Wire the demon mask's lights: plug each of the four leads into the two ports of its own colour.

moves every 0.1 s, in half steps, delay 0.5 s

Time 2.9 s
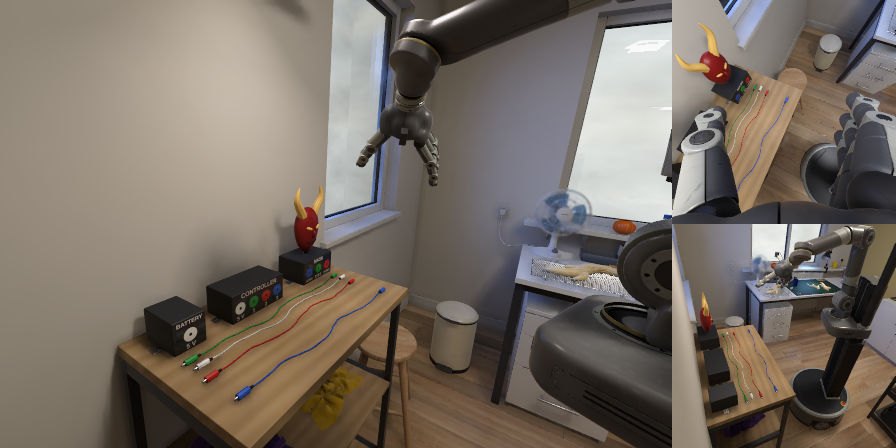C515 R540509449507575566598507482153t500408676i530590678m500590678r470590678e619436355

hold
Ri500503499r500503499
Ri500513494r500513494
Ri500520490r500520490
Ri500528483r500528483
Ri500522485r500522485
Ri500512491r500512491
Ri500506495r500506495
Ri500503497r500503497
Rt500501500m500499500
Rt500509500i500502498m500491500r500502498
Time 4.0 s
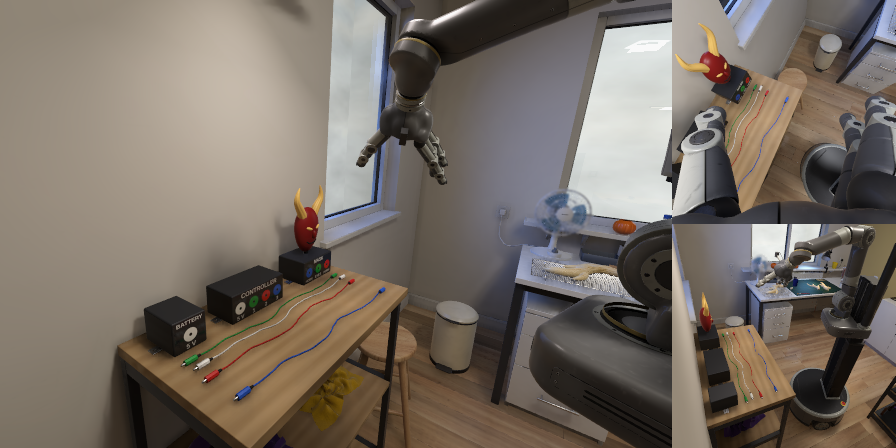C515 R540509449507575566598508482153t500407676i530615665m500590678r470615665e619436355

R500502500t500512500m500488500
R500504500t500511500m500489500
Rt500509499m500490499
Rt500507499m500489499
Rt500507499m500489499
Rt500507500m500488500
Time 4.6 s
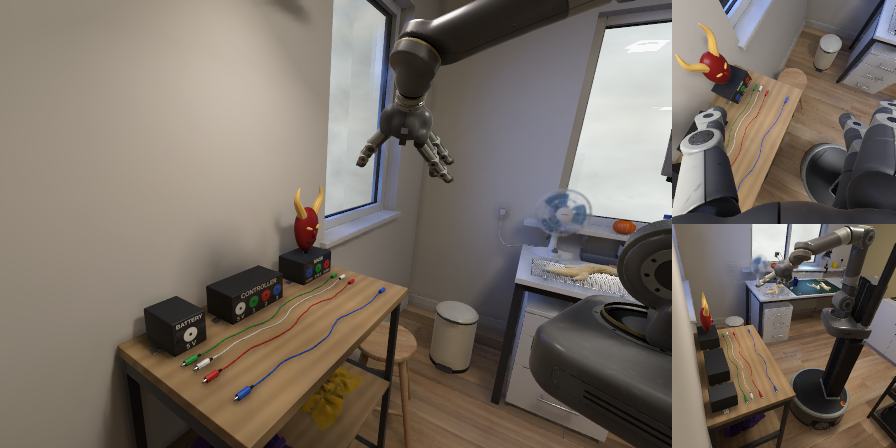C515 R540509449507575566598508482153t500410676i530621660m500587679r470621660e619436355

Rt500507500m500487500 B501500502
Rt500508500m500487500 B507500512
Rt500509500m500488500 B516500527
R496502501t500509500m500488497 B524501542
Rt500509500m500488492 B531502554
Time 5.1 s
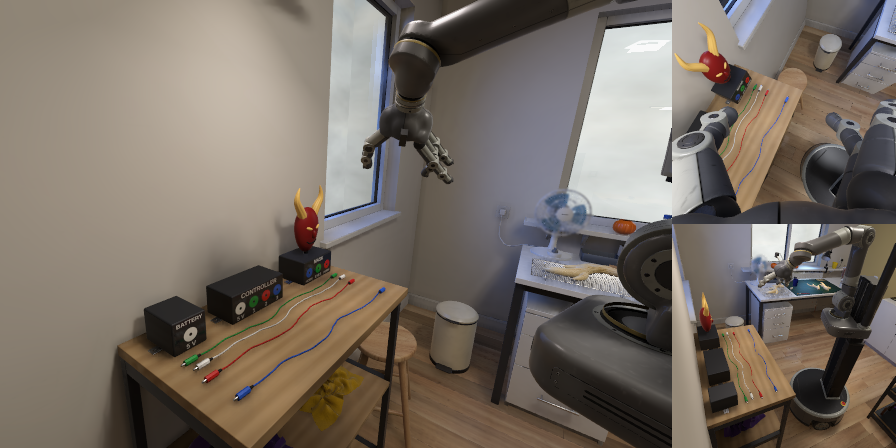C515 R540510449507575566598507482120t500425676i530622660m500568678r470622660e619436356

Rt500509500m500487487 B536502562
R499500498t500510500m500487486 B539502566
Rt500510500m500489490 B540502568
Rt500510498m500490495 B539502567
Rt500511491m500491498 B535502561
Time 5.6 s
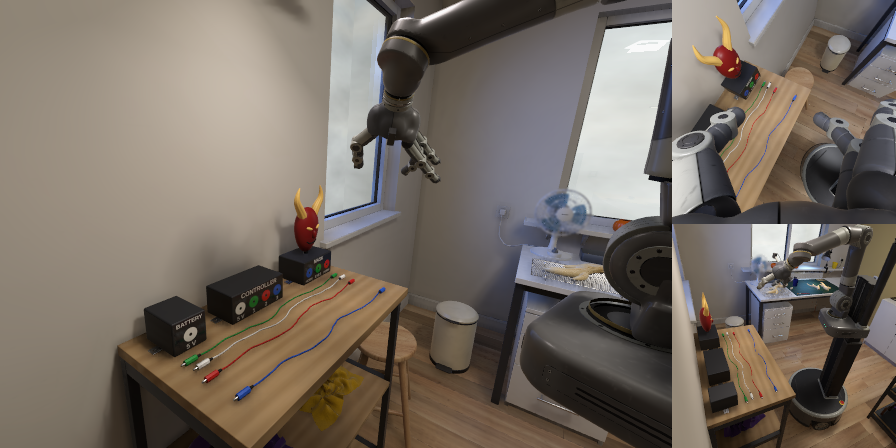C515 R529510447501575566599508489091t500435676i530622660m500550677r470622660e615436359

Rt500512487m500494500 B530502551
R502498499t500512484m500495500 B523501538
Rt500512489m500496500 B514501522
R503498503t500509494
R505498503t500507498m500499500
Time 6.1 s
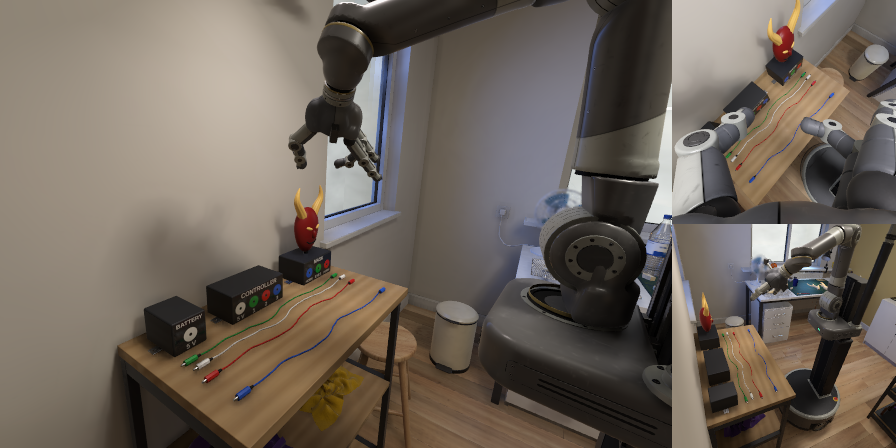C515 R491510433485575564599507514059t500448676i530622660m500530661r470622660e597436370

Rt500505500
Rt500506501
Rt500504500m500497499
Rt500507497i500499500m500490495r500499500
Rt500501499i500503498m500497499r500503498
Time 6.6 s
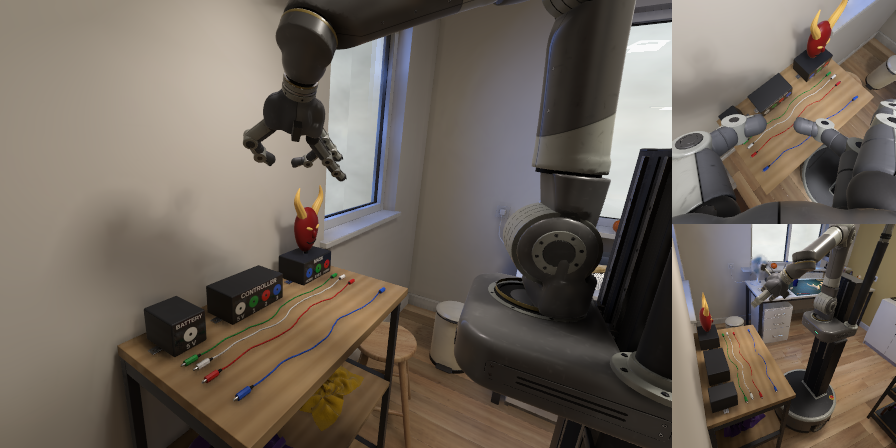C515 R474510423477575562596507527032t500467658i530622660m500522660r470622660e586436374

Rt500505498i500500499m500493497r500500499
Rt500500502i500505496m500506503r500505496
Ri500505496r500505496
Ri500505496r500505496 B500500500
R500508500i500504496r500504496e500508500
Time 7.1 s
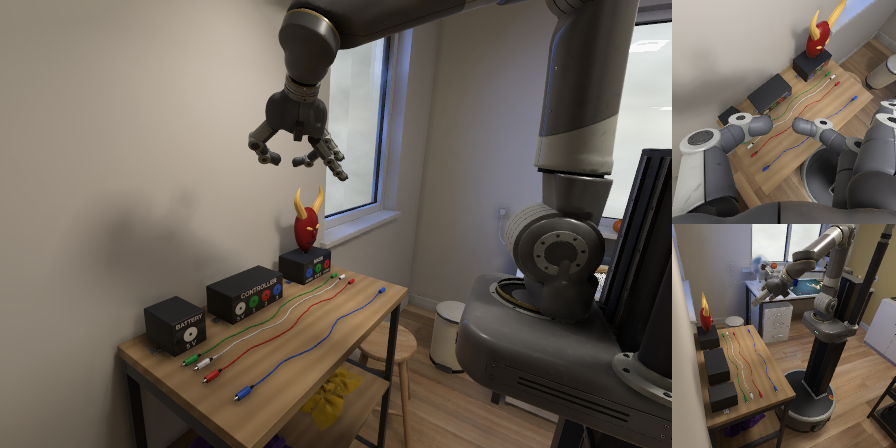C515 R475510423477575562596507526021t500474657i530621660m500518659r470621660e587436374

R500520500e500520500
R500532500e500532500
R500542500i500504496r500504496e500538500
R500550500e498540501
R500546500e498540501
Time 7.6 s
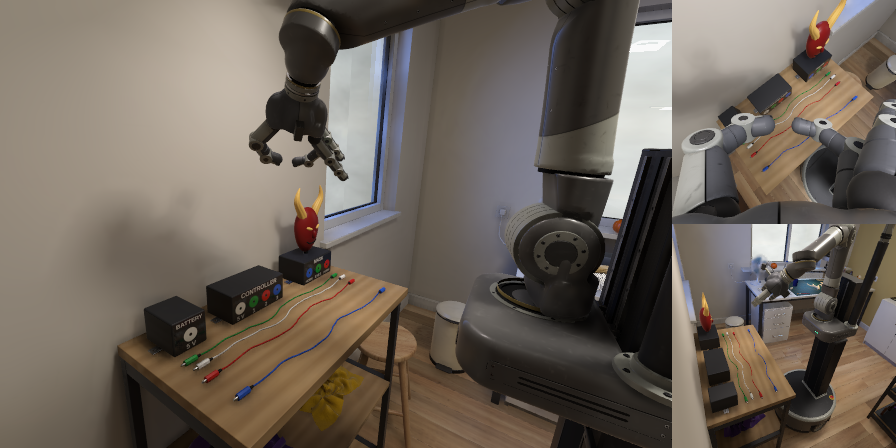C515 R475510423477575562596508527021t500476658i530623658m500520660r470623658e587436374

R500540500e500540500
R502538499e502540499
R500540500e500540500
R500540500e500540500
R501540502e500540500
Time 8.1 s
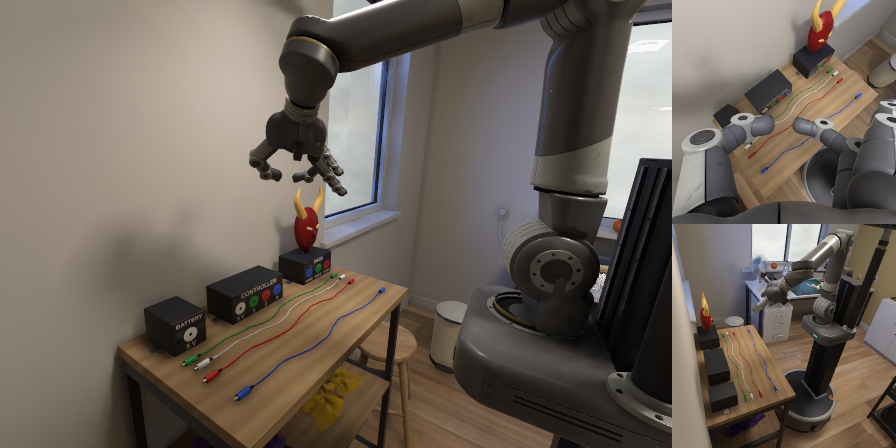C515 R475520423477575562596508526022t500476658i530622660m500521660r470622660e586445374

R501538502e500540500
R500538500e500540500
R499540498e500540500
R500540500e500540500
R500538500e500540500
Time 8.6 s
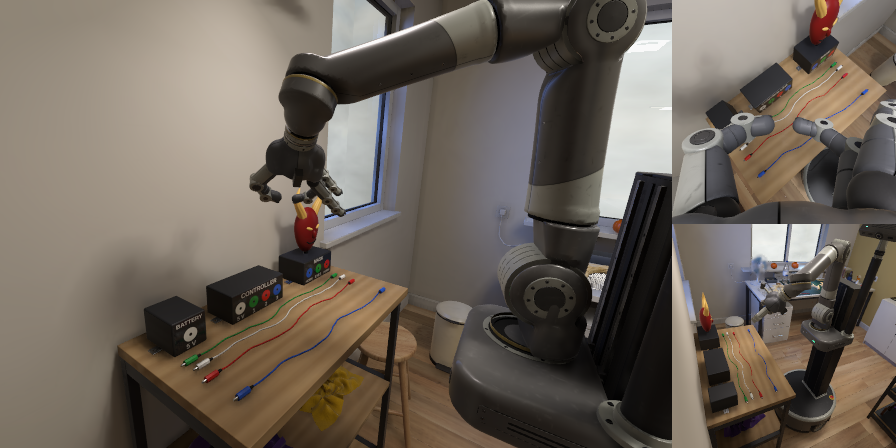C515 R475531423477575562596508527022t500476658i530622659m500521660r470622659e586456374

R502534499e502540499
R502526499e504538499
R500514500e502524499
hold
hold
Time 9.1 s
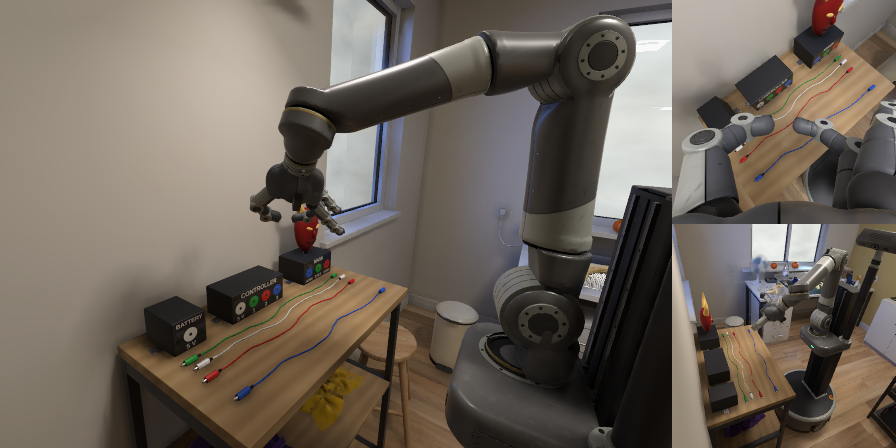C515 R475542423477575562596508527022t500476658i530622659m500521660r470622659e586467374

hold
hold
R497506499499494496500
R494510496497488492500
R492514494497480491500
